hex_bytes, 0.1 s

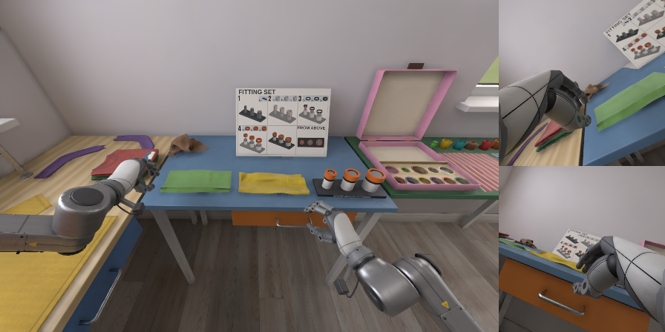R 189 481 349, -42 59 69, -2 -76 65, 30, tips 15 27 134, 25 73 136, 7 74 135, -11 43 71. L -312 399 438, 0 82 57, 0 57 -82, 26, tips 15 -30 134, 25 -71 135, 7 -72 135, -11 -44 72. Base. Head 0 38. Camera 1256, 0 62 79, 100 0 0

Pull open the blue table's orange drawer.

7E877887C800800800B71800800800800800800800800800800800800800800800800800800C15800800800800800800800800800800800800800800800800800
